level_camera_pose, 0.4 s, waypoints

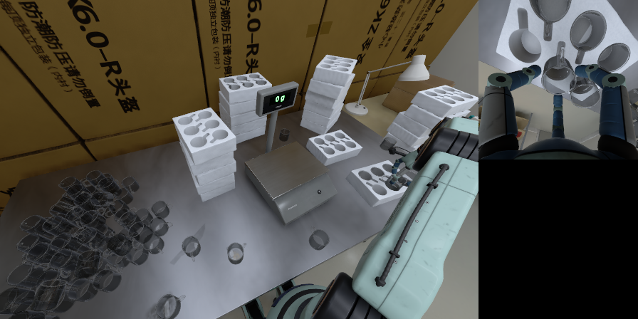R 688 613 460, 0 100 -1, 91 1 41, 61, tips 0 -39 146, 33 19 146, -33 19 146. Base. Head -22 47. Camera 1505, 0 73 68, 100 0 0
R672653365500600499591501541061t500500500i500500500m500500500 B500500500 E500500

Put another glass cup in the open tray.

R672647365500600499591501541062
